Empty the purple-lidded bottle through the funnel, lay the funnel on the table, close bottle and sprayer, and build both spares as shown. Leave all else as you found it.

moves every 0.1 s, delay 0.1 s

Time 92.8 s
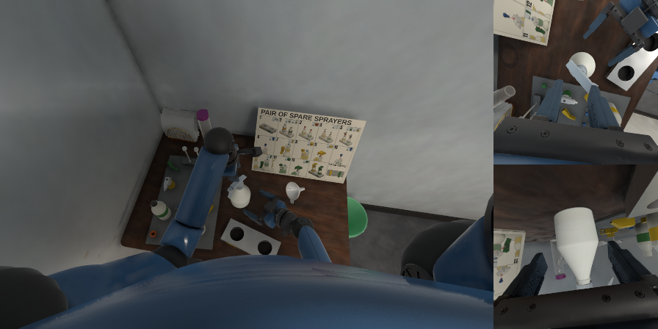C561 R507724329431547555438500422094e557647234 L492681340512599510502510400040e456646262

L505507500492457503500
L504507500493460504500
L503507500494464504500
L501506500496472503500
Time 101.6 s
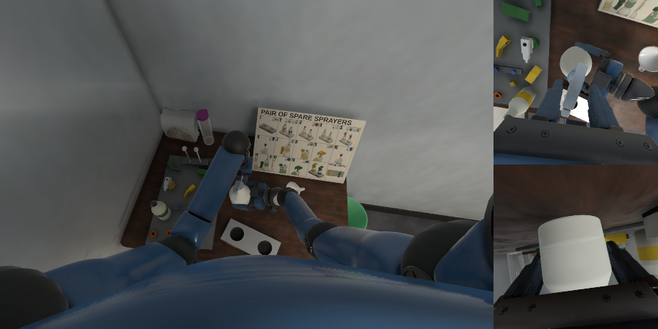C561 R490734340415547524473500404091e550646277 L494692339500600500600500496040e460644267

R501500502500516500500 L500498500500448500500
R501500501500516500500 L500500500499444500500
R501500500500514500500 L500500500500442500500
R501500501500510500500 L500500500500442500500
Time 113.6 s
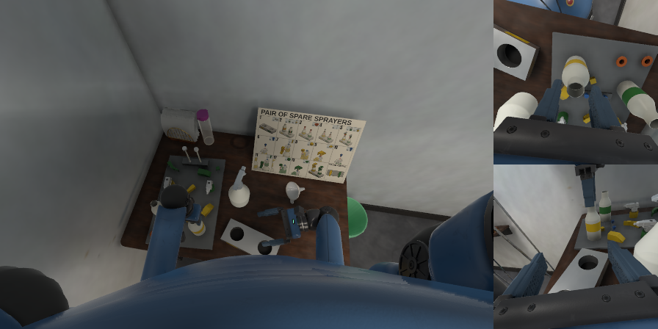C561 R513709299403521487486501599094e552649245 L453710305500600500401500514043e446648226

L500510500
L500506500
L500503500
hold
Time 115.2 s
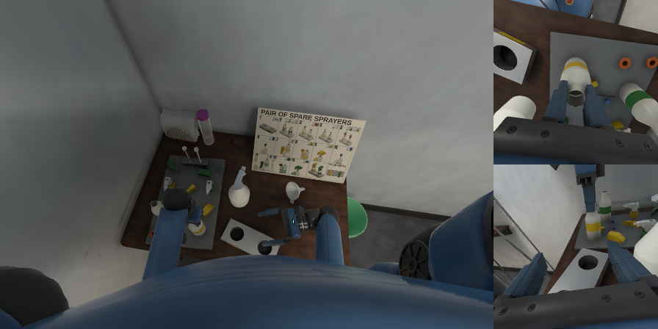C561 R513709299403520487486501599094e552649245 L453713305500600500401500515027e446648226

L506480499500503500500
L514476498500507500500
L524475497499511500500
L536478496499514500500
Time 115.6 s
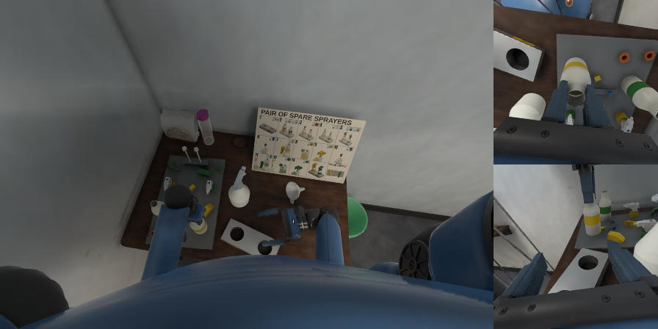C561 R513709299403520487486501599094e552649245 L457704305500600500403500522027e445648225

L545482494500516500500
L550489493500516499500
L550496492500516499500
L545503492499515499500
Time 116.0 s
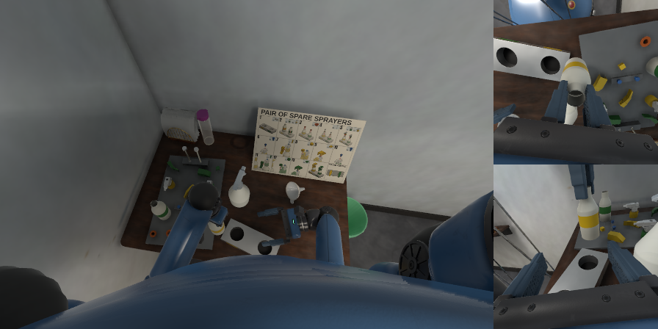C561 R513709299403520487486501599094e552649245 L477698302499600501410499545027e443648230

L538507493499513499500
L527508496500510499500
L515508497500506499500
L506505499500503499500
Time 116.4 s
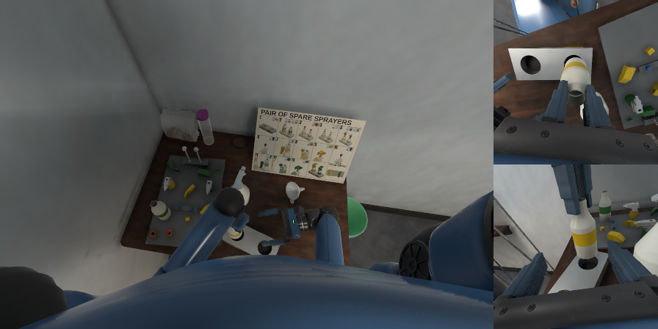C561 R513709299403520487486501599094e552649245 L491700300500600500420500560027e444649236

hold
hold
L501501501499500500500
L501504502498500501500
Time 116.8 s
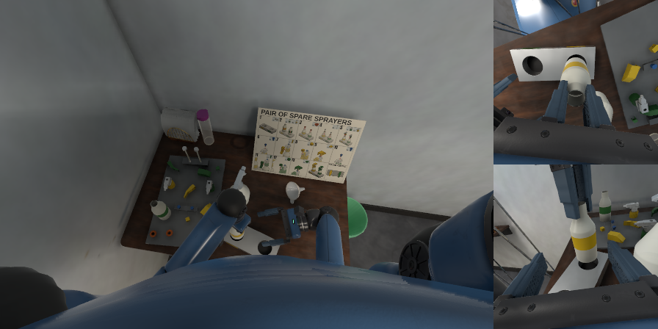C561 R513709299403521487486501599094e552649245 L492701300501600500421500561027e444649236

L501507503496500502500
L501510504495500503500
L502510504496500503500
L501509504497500502500
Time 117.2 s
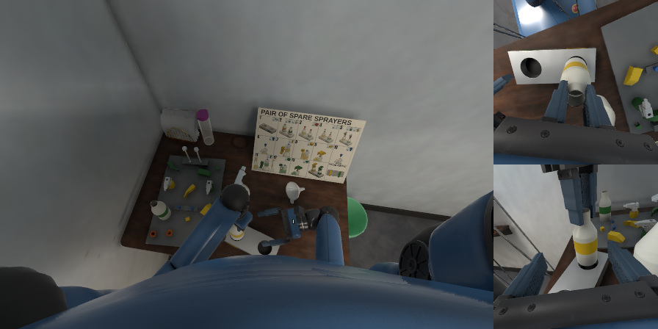C561 R513709299403520487486501599094e552649245 L493706302497600493421502561027e448649241

L501506503498500501500
L501504501
L500503500
L499503500501500500500
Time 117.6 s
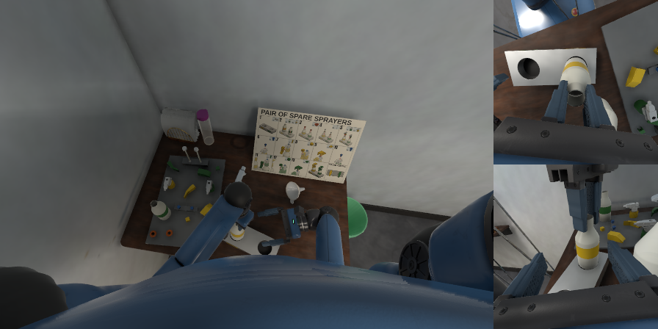C561 R513709299403520487486501599094e552649245 L493708302496600491421502561027e449649242

L499503498503500499500
L498503497504500498500
L497506496504500497500
L497508496504500498500
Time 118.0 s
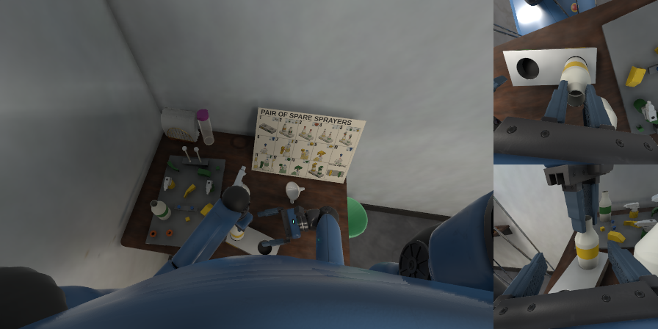C561 R513709299403520487486501599094e552649245 L492708302498600496421501561027e447649240

L498512496503500499500
L499516498
L500517500
L500520501
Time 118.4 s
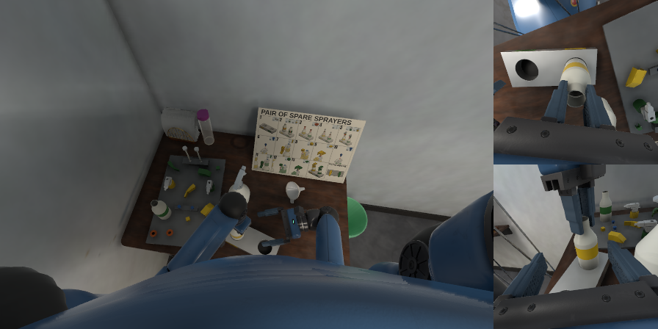C561 R513709299403521487486500599094e553649246 L492710301500600500421500561027e445649238

L500521501
L500522502
hold
hold
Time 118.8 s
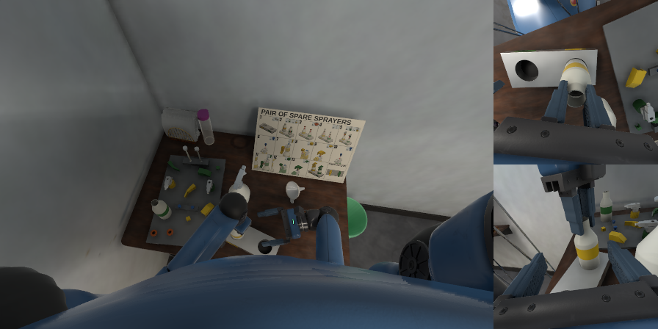C561 R513709300403521487486500599094e553649247 L492710302499600500421499561027e445649239

R501501504 L501501504500500500500
hold
hold
hold
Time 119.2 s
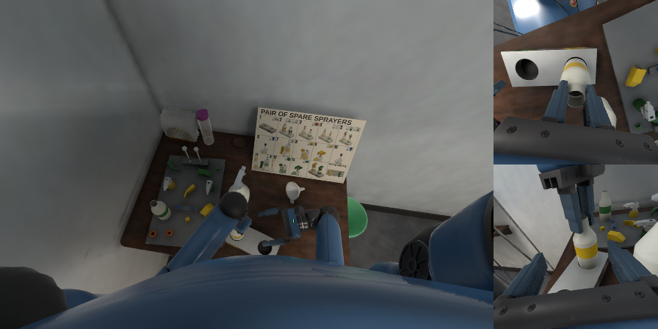C562 R513709299403520487486501599094e552649245 L492709300499600499421500561027e445649236

hold
L499503500
L499502500
L500500501
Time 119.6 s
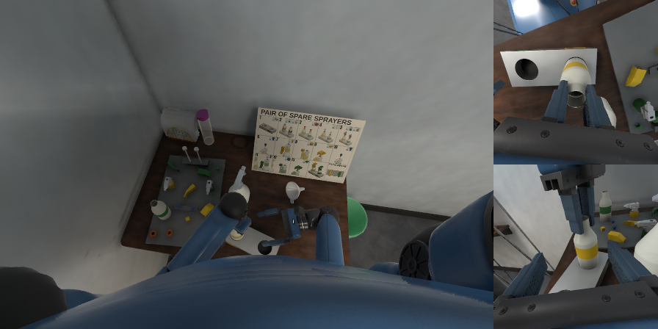C561 R513709299403521487486500599094e552649246 L492709301499600500421499561027e445649237

L500499501
L500498500500500500500
L499497500500500500500
L499497499
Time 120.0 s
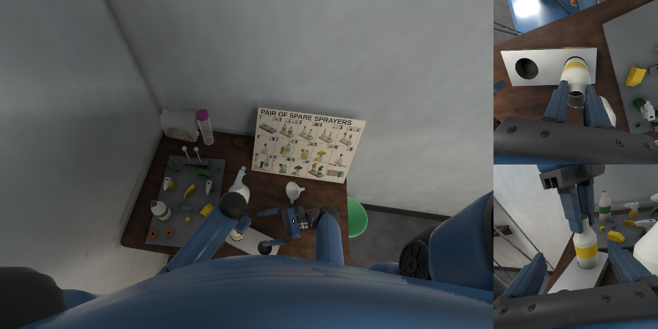C562 R513709298403520487486501599094e552649245 L492709300499600500421500561027e444649236

L499497499
hold
L500499500499500500500
L500500500
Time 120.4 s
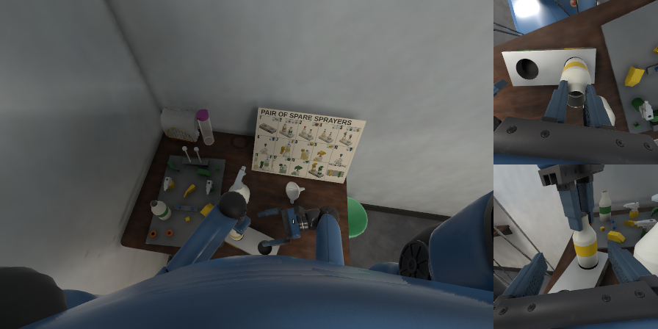C561 R513709299403520487486501599094e552649245 L491708300499600499421500561027e444649236

hold
hold
hold
hold
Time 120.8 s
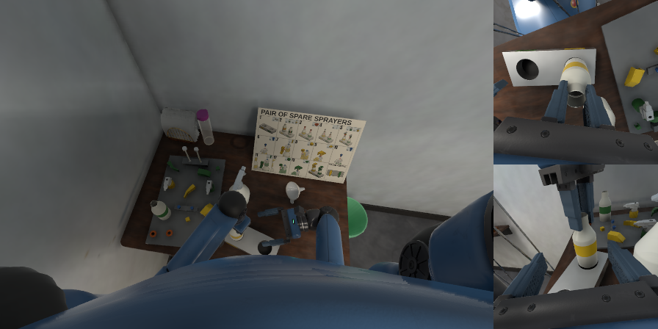C561 R513709299403520487486501599094e552649245 L491708300499600499421500561027e444649237

hold
hold
L501500500
hold
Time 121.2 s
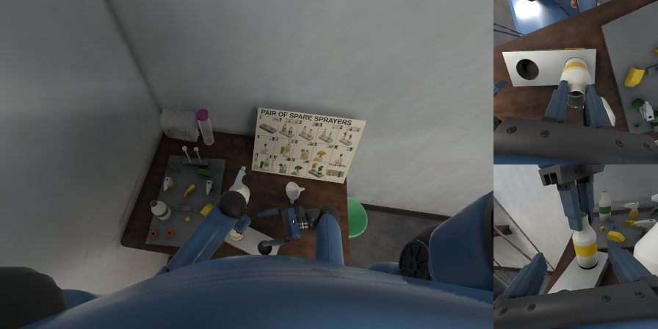C561 R513709299403520487486501599094e552649245 L491708300499600499421500561027e444649237

hold
L500501500
L500503500
L500505500
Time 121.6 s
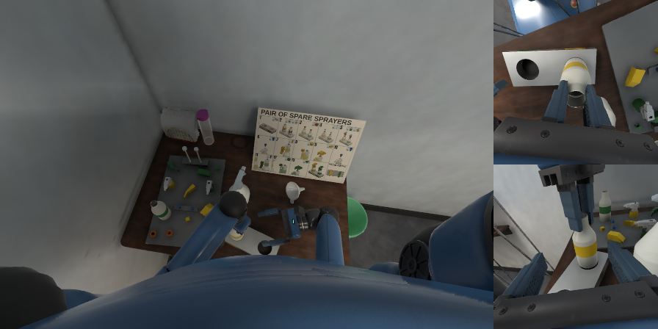C561 R513709299403520487486501599094e552649245 L492708300499600499421500561027e445649237

L500506500
L500506500
L500505500
L500505500
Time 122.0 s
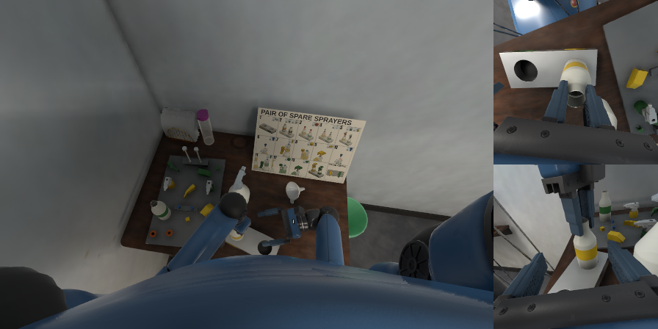C561 R513709299403520487486501599094e552649245 L492711300499600499421500561027e445649237

L500505500
L500506500
L500506500
L500505500
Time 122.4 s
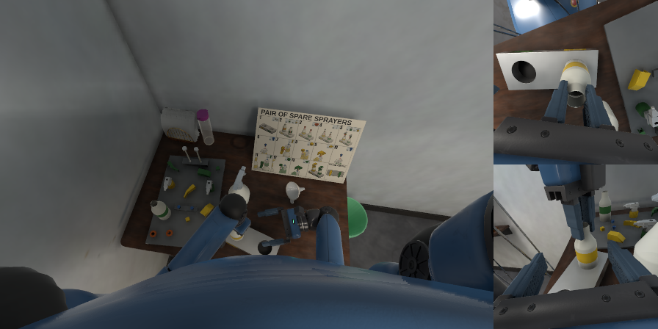C561 R513709299403520487486501599094e552649245 L492714300499600499421500561027e445649237

L500505500
L500504499
L500502500
L500501500
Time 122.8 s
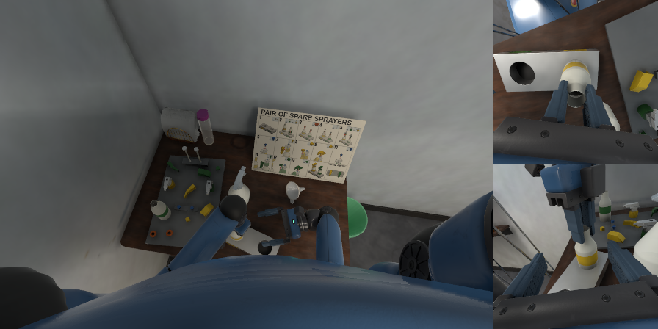C561 R513709299403520487486501599094e552649245 L492716300499600499421500561027e445649237

hold
hold
L500500500500500500515
L500500500500500500510
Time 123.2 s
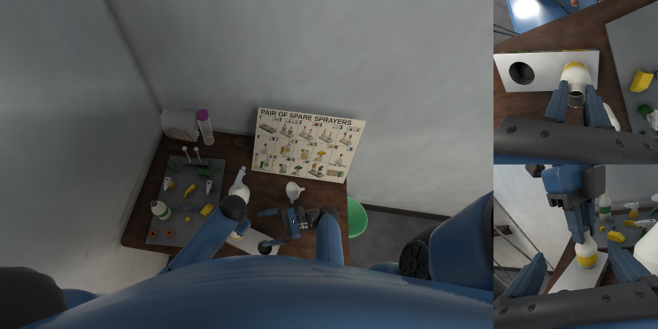C561 R513709299403520487486501599094e552649245 L492716300499600499421500561027e445649237

hold
hold
hold
hold
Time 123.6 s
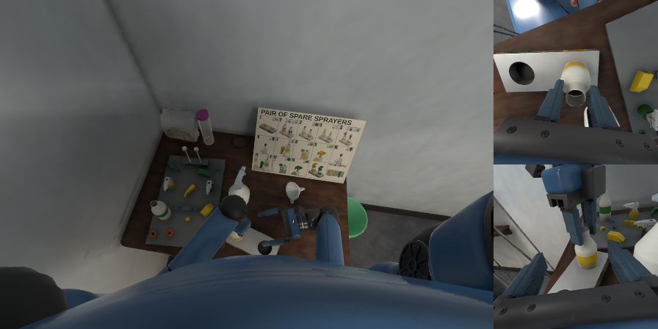C561 R513709299403520487486501599094e552649245 L492716300499600499421500561037e445649237

R500500500501500500500 L500499500
R500499499505499499500 L500496500
R500498499511497498500 L500491500501499500500
R500497498520494496500 L497484501501496501504
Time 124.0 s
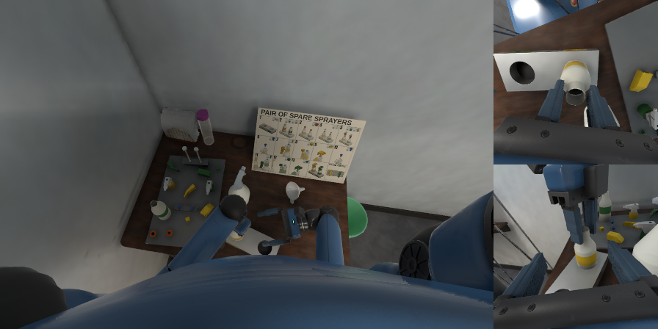C561 R513709298404523486484492598094e552649244 L492714300499600499420500560037e445649237

R500495497528490495500 L492478502501491502500
R501493497534486494500 L482474505503483503500
R502492496537482494500 L471473509505475505500
R503491496538479494500 L459474513507467506500
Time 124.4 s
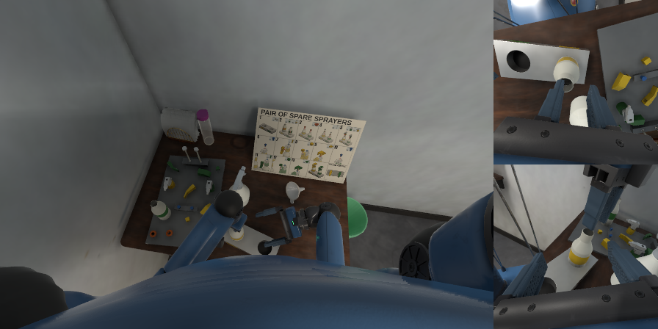C561 R514706297408536483467455583094e551648239 L486705302496600502410495544039e444649235

R504491496538478495500 L448478515509462507500
R506491496537477496500 L441483516511460507500
R507491496536476496500 L437487517512460506500
R507491496535475496500 L435492517512461506500
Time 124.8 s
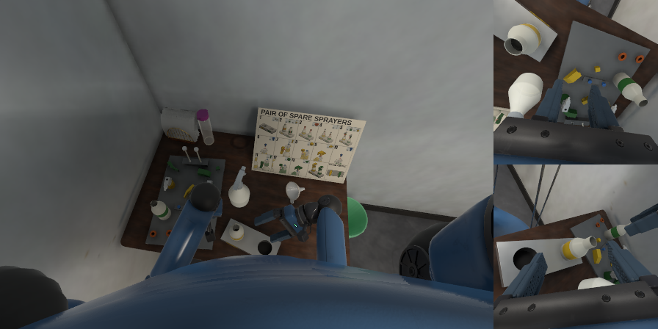C561 R516702296418554479442424531094e551647233 L463696308483598510402484487041e443648230

R508492495535475495500 L436496517513461506505
R510492495536475495500 L437503517515461506500
R510492495536474494500 L441510515516462505500
R511492494535474493500 L450515513516466505500
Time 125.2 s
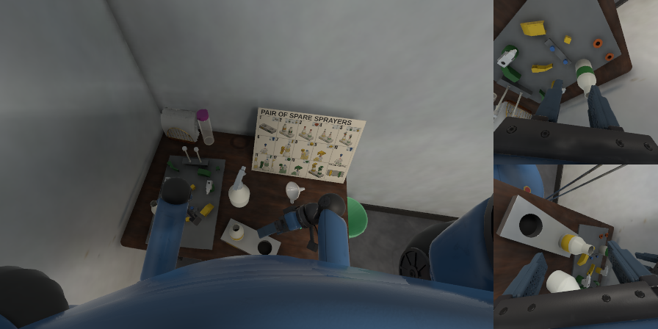C561 R520699294430570484438430465094e551645226 L435695315468594515428486432043e445648227

R512492494534474492500 L460517511515472504497
R513492494533473491500 L474515508511481503500
R513492494531473489500 L485511505507488502500
R512492495527475489500 L494506503
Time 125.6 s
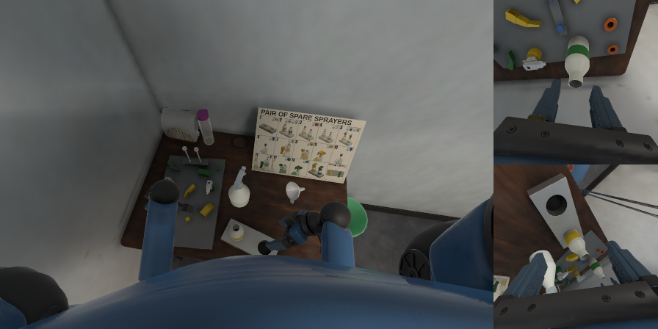C561 R526695291444583498457469415094e550641214 L420702319458589518458499409044e448648229

R510492496522478491500
R507494497515484493500 L500500500
R505497498509490495500 L500500500500500500500
hold
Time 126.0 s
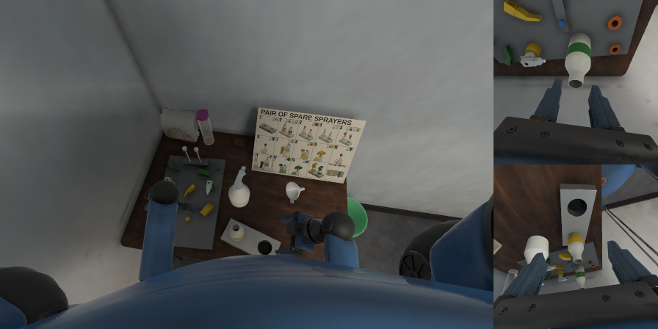C561 R529692290454588508482500402094e551636206 L419703320457588518461500408043e448648229

hold
R500500500 L500501500
R500499500500500500500 L499503500
L497505501
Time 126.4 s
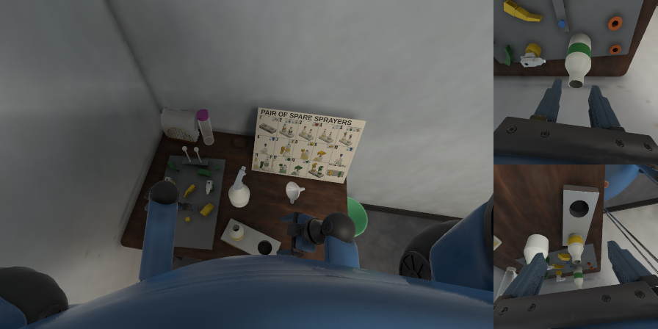C561 R530692289454588509484502401094e551636204 L419703320457588518461500408043e448648229

L495509502
L494513502
L493515503
L493515503
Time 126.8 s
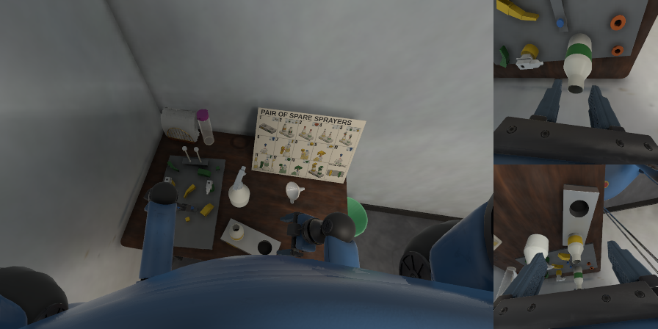C561 R530692289454588509484502401094e551636204 L417708320457588518461500408043e448649230

L494513503
L495509502
L497506501
L499503500
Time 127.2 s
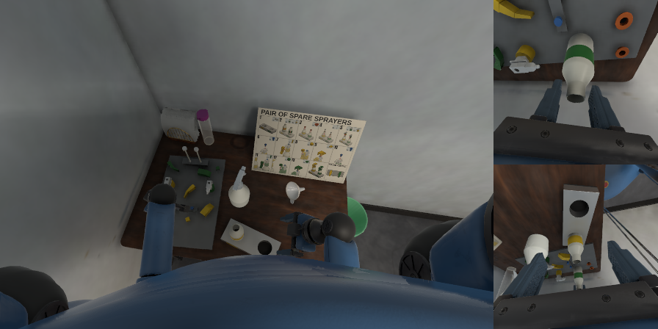C561 R530692289454588509484502401094e551636204 L414713321457588518461500408043e448649232

L499501500
hold
L500500500500500500479
hold
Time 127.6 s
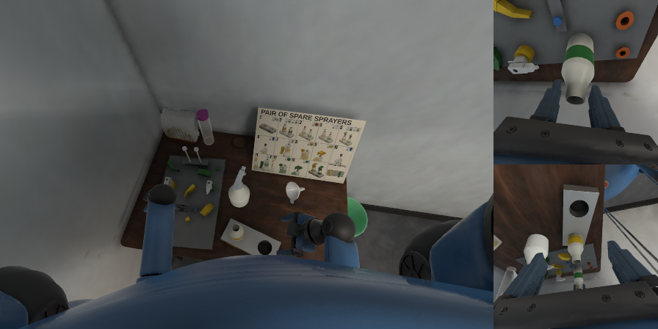C561 R530692289454588509484502401094e551636204 L414714322457588518461500408043e448649233

hold
hold
hold
hold
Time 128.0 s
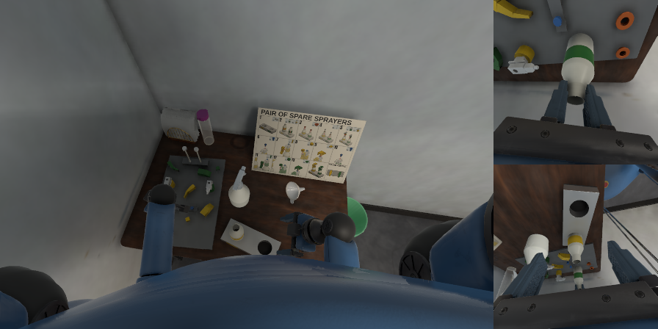C561 R530692289454588509484502401094e551636204 L414714322457588518461500408027e448649233

hold
L500500500500500500493
hold
L500500500500500500504
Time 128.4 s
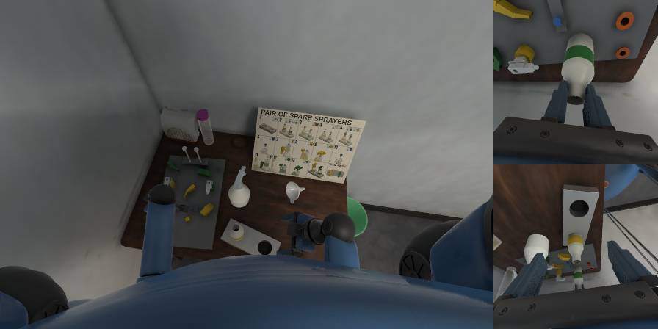C561 R530692289454588509484502401094e551636204 L414714322457588518461500408027e448649233

hold
hold
hold
hold
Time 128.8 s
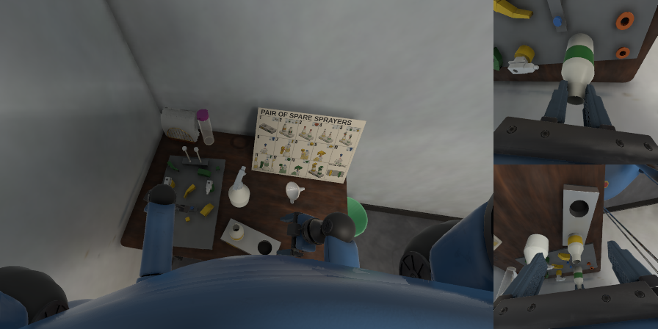C561 R530692289454588509484502401094e551636204 L414714322457588518461500408027e448649233

L500496500
L501492500
L502484501500504500500
L506477503500509500500
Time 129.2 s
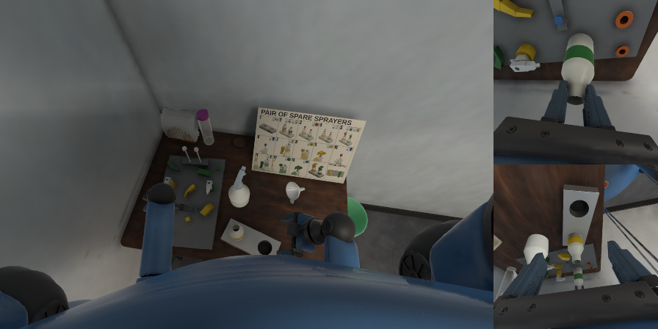C561 R530692289454588509484502401094e551636204 L414711322457588519460500408027e448649232

L514469506500517500500
L524464510500525500500
L537462512500532500500
L548463512500537500500
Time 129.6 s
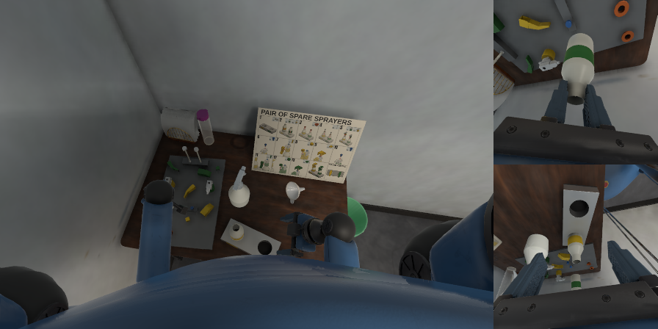C561 R530692289454588509484502401094e551636204 L422697325465588531434500425027e448648228

R500500500 L556467510500540500500
L561471506500540500500
L564476501500541499500
L565480495500542499500
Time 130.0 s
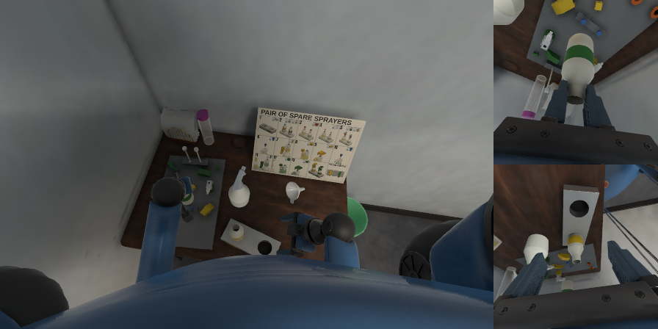C561 R530692289454588509484502401094e551636204 L447683329487588546403499475027e446648224

L565485489500542499500
L565490483500542499500
L563495478500543499500
L560500474499543500500
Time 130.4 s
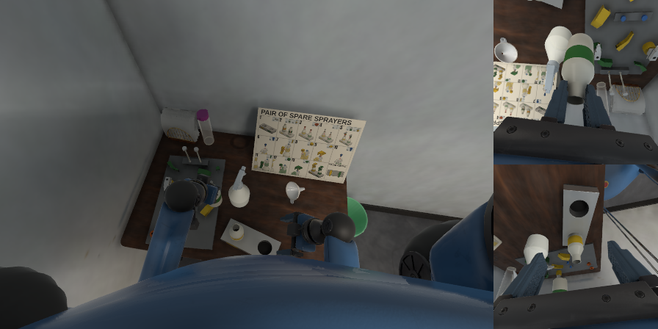C561 R530692289454588509484502401094e551636204 L479677322520588543410499545027e442648224

L557506469499543500500
L553511465499543499500
L549516462499543499500
L545522461499543499500
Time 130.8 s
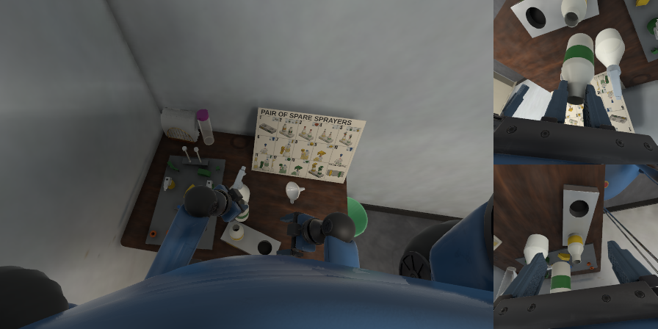C561 R530692289454588509484502401094e551636204 L500680310540588525449499586027e440648226

L539528461499543499500
L532533462500542499500
L524536468500538500500
L517534475499532500500
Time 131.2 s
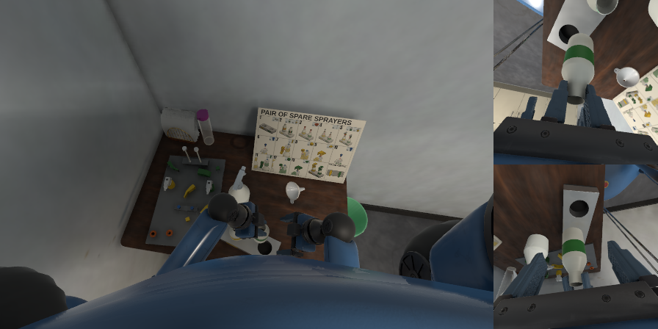C561 R530692289454588509484502401094e551636204 L517695292546588493516499599027e441649233

L510526484499523500500
L504518491500514500500
L501509496500506500500
hold
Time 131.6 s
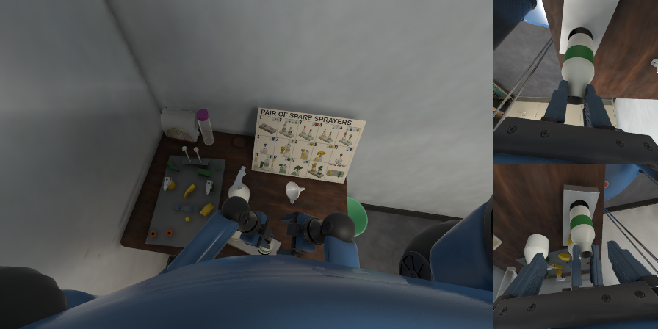C561 R530692289454588509484502401094e551636204 L520703287543588482539500592027e443649236

L500500500500500500500
hold
hold
hold
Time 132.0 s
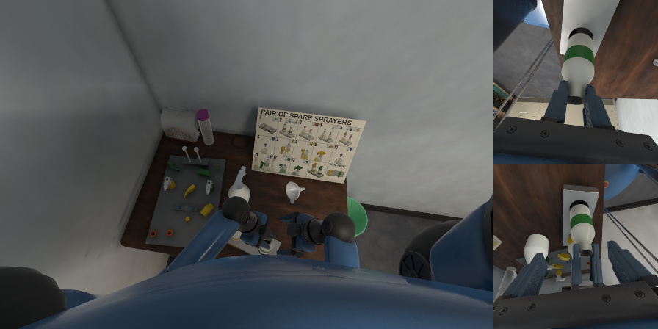C561 R530692289454588509484502401094e551636204 L520703287543588482540500592027e444649236

L499501501
L499502501
L499503500499500499500
L499505500
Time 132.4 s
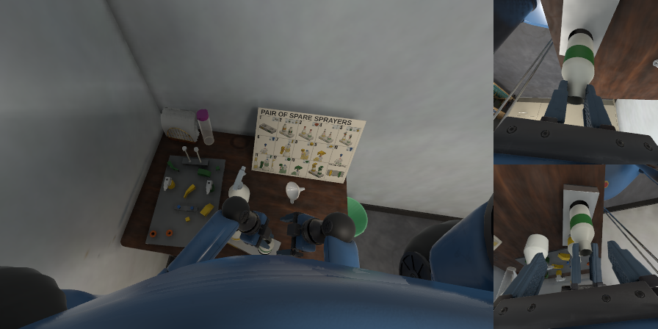C561 R530692289454588509484502401094e551636204 L520704287544588481540500592027e444649236

L499506500500500499500
L499507500
L499508500
L500507500
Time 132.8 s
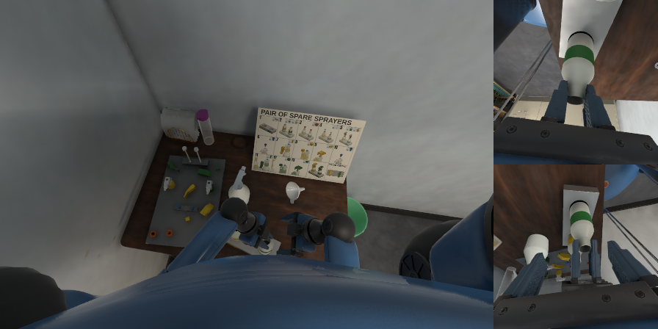C561 R530692289454588509484502401094e551636204 L519708287545587481540500592027e444649236

L500506500
L500505500
hold
L500501500
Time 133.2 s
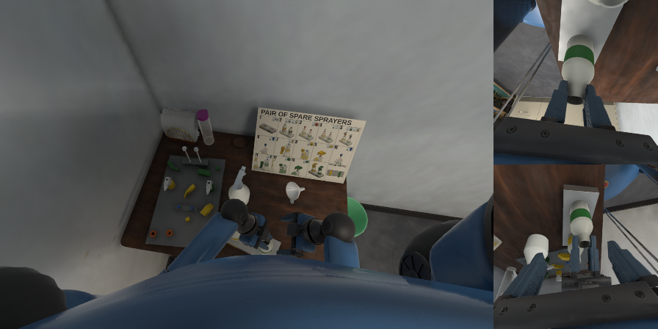C561 R530692289454588509484502401094e551636204 L519710287545587481540500592027e444649236

hold
L500500500
hold
hold
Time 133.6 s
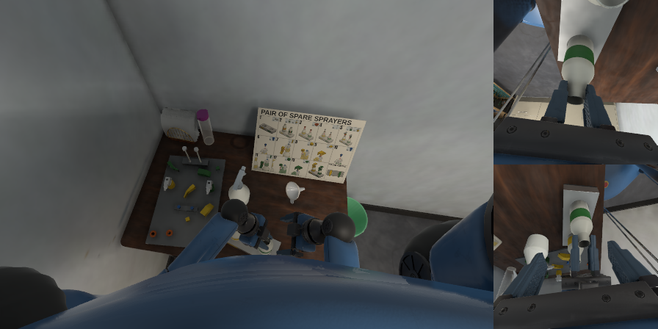C561 R530692289454588509484502401094e551636204 L519710287545587481540500592027e444649236

L500501500
L500502500
L500503500
L500505500
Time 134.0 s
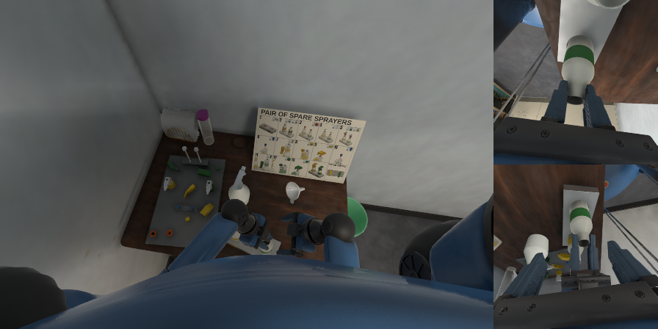C561 R530692289454588509484502401094e551636204 L519711287545587481540500592027e444649236

L500507500
L500507500
L500507500
L500506500
